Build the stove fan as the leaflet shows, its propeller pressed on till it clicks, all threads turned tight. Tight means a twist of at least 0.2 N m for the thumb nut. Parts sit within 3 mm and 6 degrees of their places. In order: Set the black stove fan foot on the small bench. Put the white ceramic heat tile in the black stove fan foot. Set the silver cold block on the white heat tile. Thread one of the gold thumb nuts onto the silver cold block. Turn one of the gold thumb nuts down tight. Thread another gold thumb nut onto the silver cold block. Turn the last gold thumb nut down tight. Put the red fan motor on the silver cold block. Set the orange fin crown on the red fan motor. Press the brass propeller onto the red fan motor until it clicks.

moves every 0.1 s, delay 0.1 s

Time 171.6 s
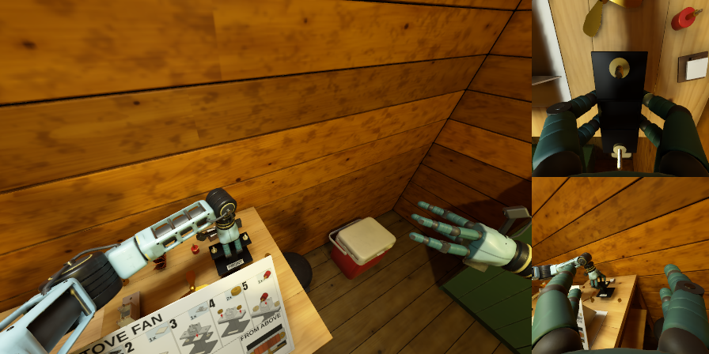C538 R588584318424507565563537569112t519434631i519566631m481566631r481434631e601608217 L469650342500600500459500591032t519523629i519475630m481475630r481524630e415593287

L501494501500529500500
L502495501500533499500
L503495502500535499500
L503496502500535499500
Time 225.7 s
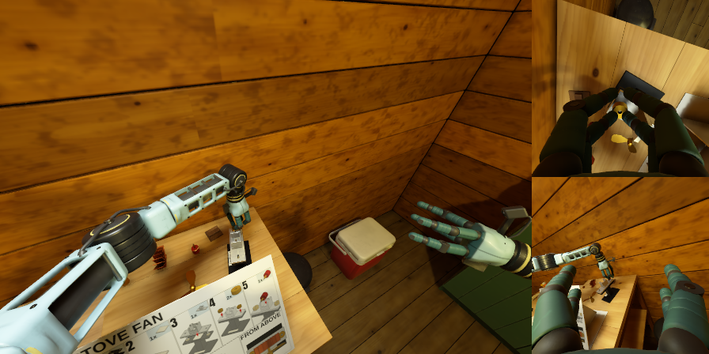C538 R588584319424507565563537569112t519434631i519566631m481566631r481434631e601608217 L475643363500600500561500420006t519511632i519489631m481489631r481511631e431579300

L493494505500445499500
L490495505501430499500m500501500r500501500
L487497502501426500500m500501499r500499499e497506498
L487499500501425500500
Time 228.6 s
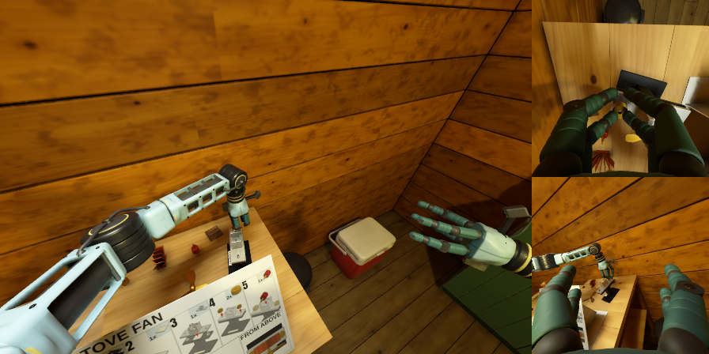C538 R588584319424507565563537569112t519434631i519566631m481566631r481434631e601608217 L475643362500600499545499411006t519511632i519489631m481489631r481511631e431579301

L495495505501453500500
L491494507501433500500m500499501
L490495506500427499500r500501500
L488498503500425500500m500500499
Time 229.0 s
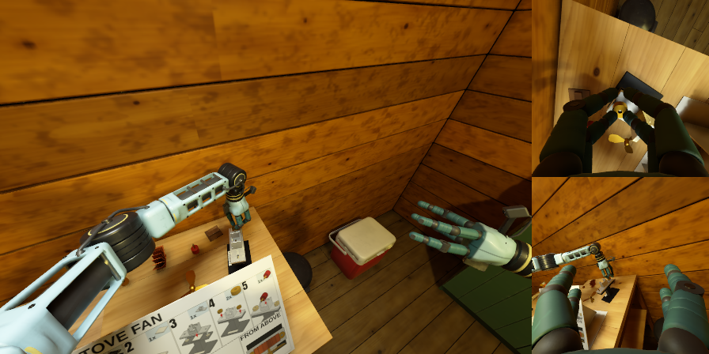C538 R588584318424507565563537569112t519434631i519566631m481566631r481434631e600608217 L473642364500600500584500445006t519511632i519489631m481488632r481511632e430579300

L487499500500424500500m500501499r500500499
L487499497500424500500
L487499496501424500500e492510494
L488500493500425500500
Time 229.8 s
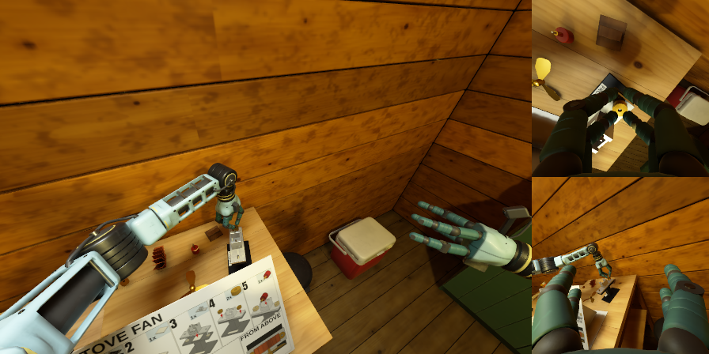C538 R588584318424507565563537569112t519434631i519566631m481566631r481434631e601608217 L467642362500600501540499592006t519511632i519489631m481489631r481511631e425585296

L500506502500520500500
L503505507500556501500
L506505509500571501500
L508505508500575501500m500499501
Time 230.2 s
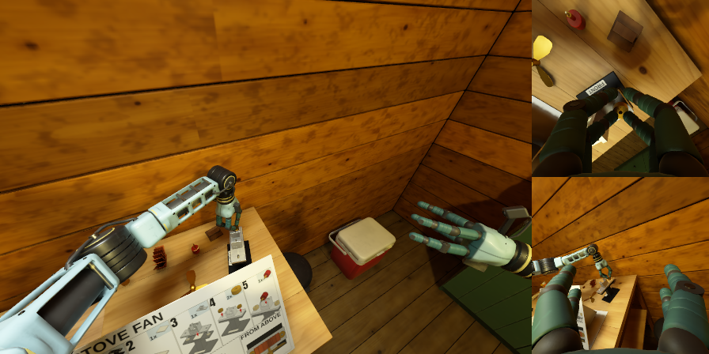C538 R588584319424507565563537569112t519434631i519566631m481566631r481434631e601608218 L467643363500600501564499577006t519511632i519489631m481489630r481512631e427583298

L509505506500577500500r500499501
L511505503500577500500
L511505501501577500500
L511505498501577500500m500500501e507499502
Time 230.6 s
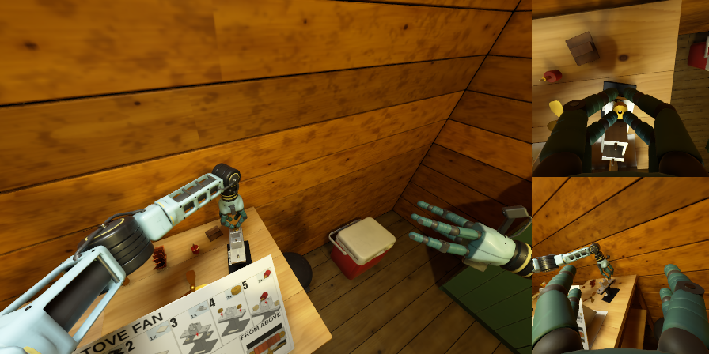C538 R588584319424507565563537569112t519434631i519566631m481566631r481434631e601608218 L470643365500600500599500512006t519511632i519489631m481488631r481511631e431580300

L510505496501577500500e504501500
L509504493500577499500
L507502493500569499500r500501501
L502499497500529499500m500501501
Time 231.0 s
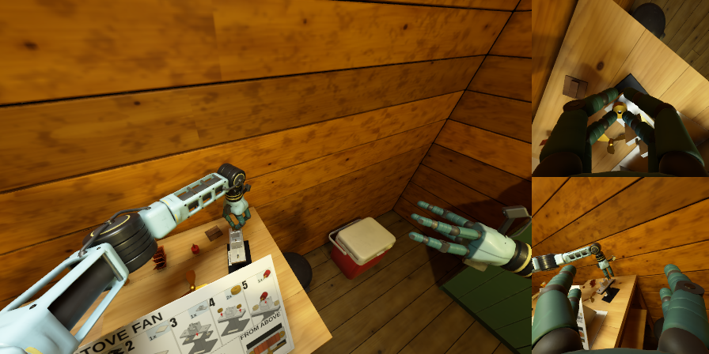C538 R588584319424507565563537569112t519434631i519566631m481566631r481434631e601608218 L474643363500600500566500425006t519511632i519489631m481488631r481510631e431579301

L497495502501482499500
L493494505501445499500
L490495505501430500500
L488498502500426500500
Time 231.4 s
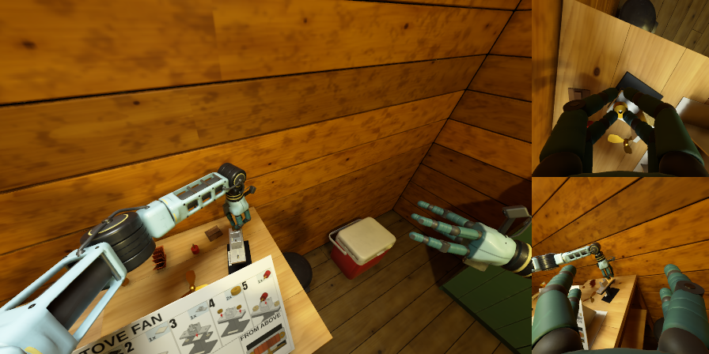C538 R588584318424507565563537569112t519434631i519566631m481566631r481434631e601608217 L473642364500600500589500454006t519511632i519489631m481489632r481511632e430579300

L487499500500425500500m500500499r500500499
L487499497500424500500
L487499496500424500500e493509495
L488500493500424500500e493512494
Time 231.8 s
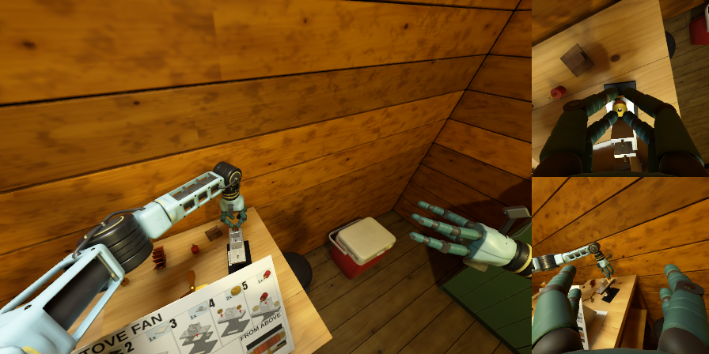C538 R588584318424507565563537569112t519434631i519566631m481566631r481434631e601608217 L469642364500600500592500539006t519511632i519489631m481489631r481511631e428580299

L490501491500424500500
L492505489500424500500
L495508489500432500500
L498508495500473500500
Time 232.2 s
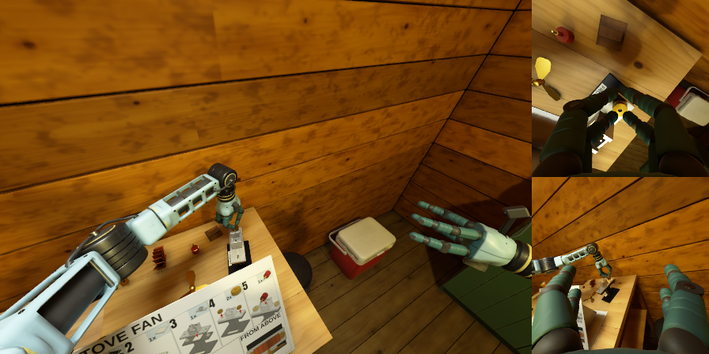C538 R588584318424507565563537569112t519434631i519566631m481566631r481434631e601608217 L467643361500600501531500595006t519511632i519489631m481489631r481511631e425585296

L501506502500520500500
L503505507500556501500
L506505509500571501500m500499501
L508505508500576501500
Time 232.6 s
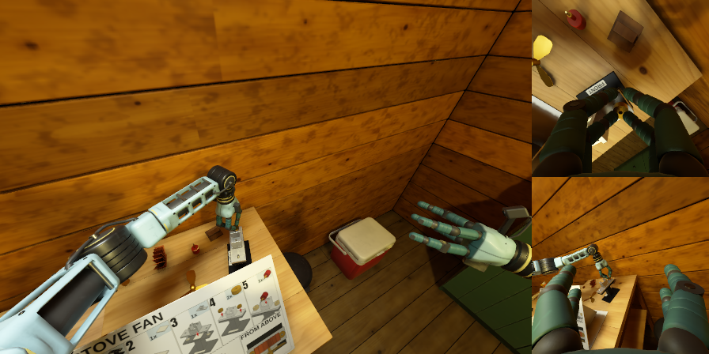C538 R588584319424507565563537569112t519434631i519566631m481566631r481434631e601608218 L467643363500600501555499584006t519511632i519489631m481490630r481511630e427583298

L510505506500577500500r500500501
L511505504500577500500
L511505501501577500500
L511505498501577500500
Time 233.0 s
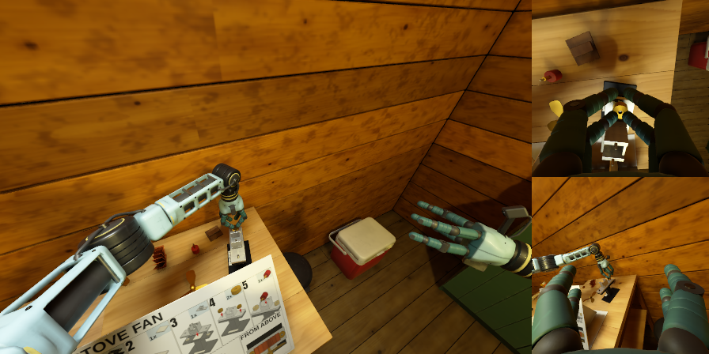C538 R588584319424507565563537569112t519434631i519566631m481566631r481434631e601608218 L470643365500600500599500512006t519511632i519489631m481489630r481510630e431580300

L511505496501577499500m500499502r500501502
L510504494500577499500e502500500
L508503492500573499500r500502502e499502499
L505503494500553499500
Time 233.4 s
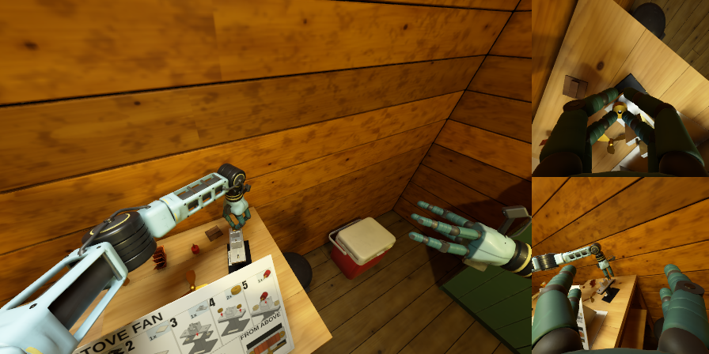C538 R588584319424507565563537569112t519434631i519566631m481566631r481434631e601608218 L474643364500600500573500432006t519511632i519489631m481489631r481510631e431579301

hold
L501503498500511499500r500503501
hold
hold
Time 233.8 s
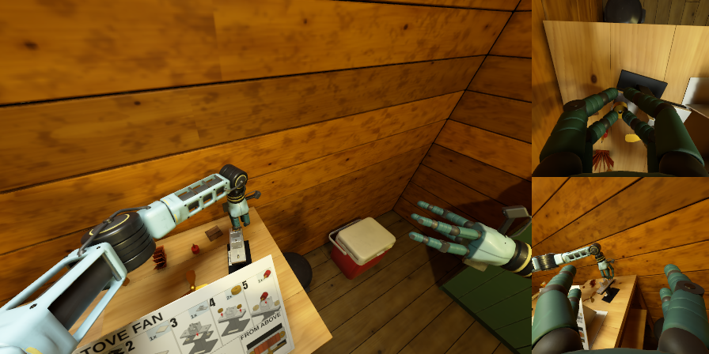C538 R588584319424507565563537569112t519434631i519566631m481566631r481434631e601608218 L475643362500600500546500411006t519511632i519489631m481489632r481510632e431579301

L498499502500477499500
L495495505501453499500m500499500r500503500
L491494507501433499500m500499500r500503500
L489495506501426500500r500500499
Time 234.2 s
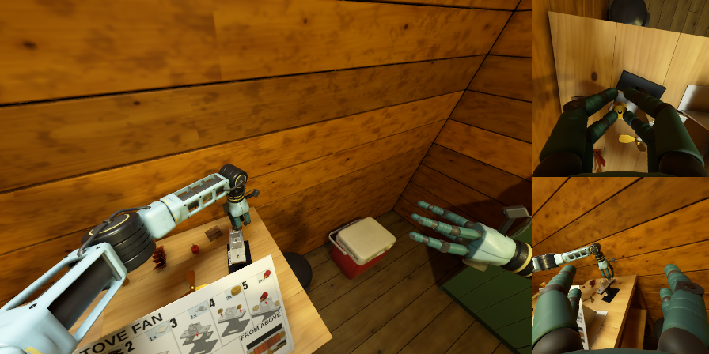C538 R588584318424507565563537569112t519434631i519566631m481566631r481434631e600608217 L474642363500600500577500436006t519511632i519489631m481489632r481513632e430579300

L487498502500425500500
L487499500500424500500
L487499497500424500500r500499500
L488499496500424500500
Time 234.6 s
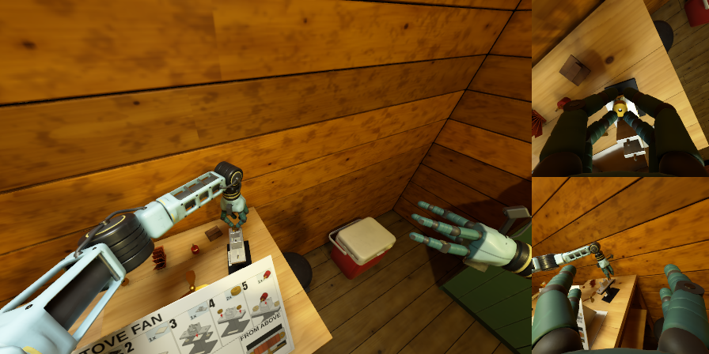C538 R588584318424507565563537569112t519434631i519566631m481566631r481434631e601608217 L471642364500600500600500507006t519511632i519489631m481488632r481512631e429580299

L489500493500425500500e492511494
L490501491500425500500e493513493
L492504489500424500500
L494508489500432500500
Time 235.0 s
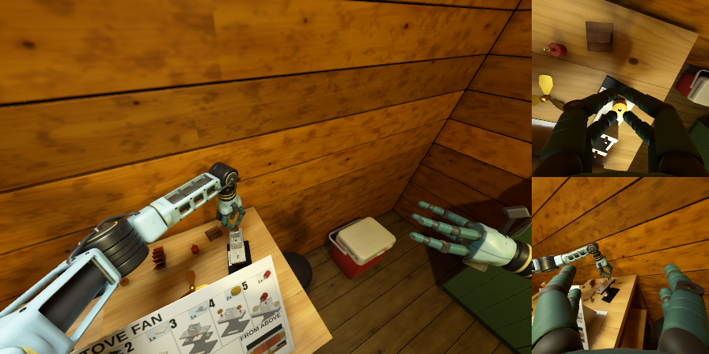C538 R588584318424507565563537569112t519434631i519566631m481566631r481434631e601608217 L467642362500600501559500581006t519511632i519489631m481488632r481511631e426584297

L498509495500473500500
L500507502500520500500
L503505507500556501500m500501499
L505505508500571501500
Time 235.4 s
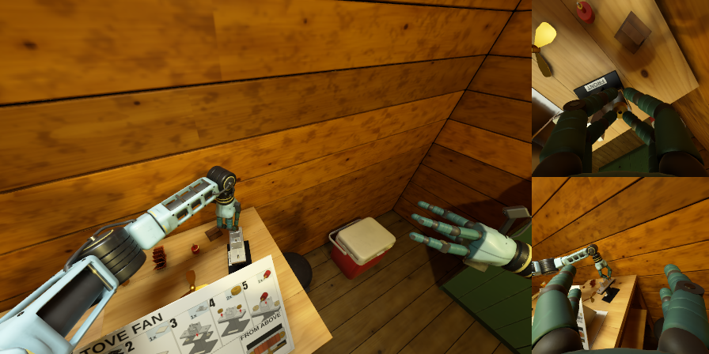C538 R588584318424507565563537569112t519434631i519566631m481566631r481434631e601608217 L467643362500600501537499593006t519511632i519489631m481488632r481511631e426584297

L508504507500576501500
L509504505500577501500m500502499
L510504503500577500500
L510504501500577500500m500503499
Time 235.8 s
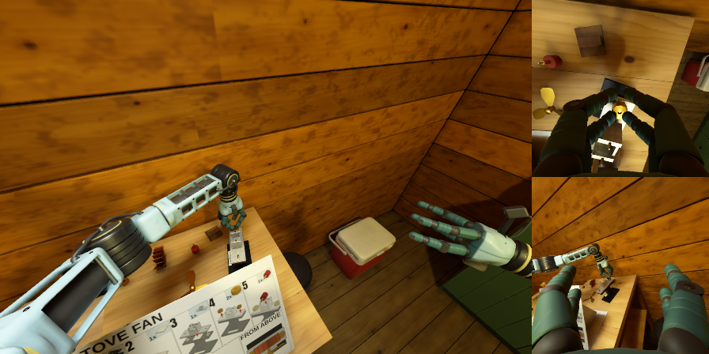C538 R588584319424507565563537569112t519434631i519566631m481566631r481434631e600608217 L470644364500600500594500533006t519511632i519489631m481487631r481510630e430580300

L510504498500577500500m500504499r500502502
L510504496501577500500
L509503493501577500500m500505499e501500500
L507501493501569500500e499501499
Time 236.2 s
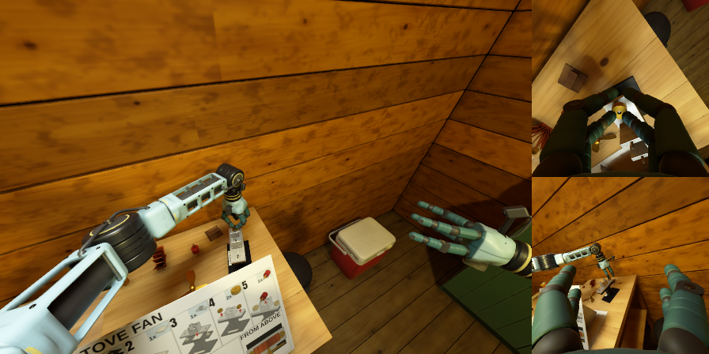C538 R588584319424507565563537569112t519434631i519566631m481566631r481434631e600608217 L473644364500600500586500449006t519511632i519489631m481487631r481510630e431579301

L502498497500529500500r500503503
L497494502500482499500m500505499
L492494504500445499500m500505499r500503502
L489495504501430500500m500501500r500501500
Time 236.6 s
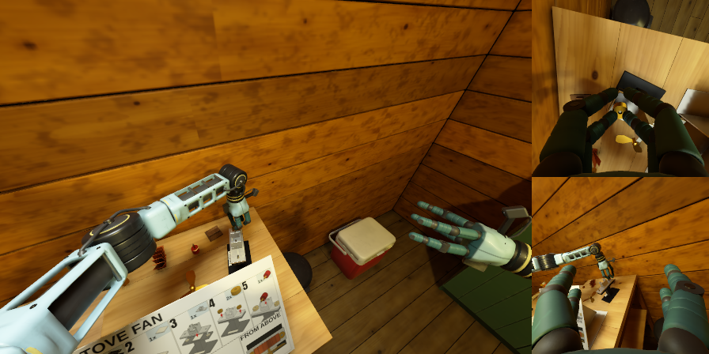C538 R588584318424507565563537569112t519434631i519566631m481566631r481434631e600608217 L474643363500600500571499430006t519511632i519489631m481491631r481512633e431579300

L487497502501425500500m500498500r500499499
L487499501500425500500
L487499498500424500500r500499499
L488500496500424500500
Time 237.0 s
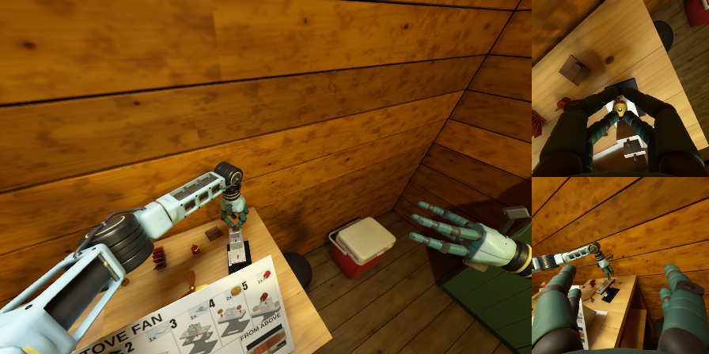C538 R588584318424507565563537569112t519434631i519566631m481566631r481434631e600608217 L471642364501600500600499507006t519511632i519489631m481490631r481512632e429580299

L489500493500424500500
L490500491500425500500e493512494
L492504489500425500500
L495508489500432500500
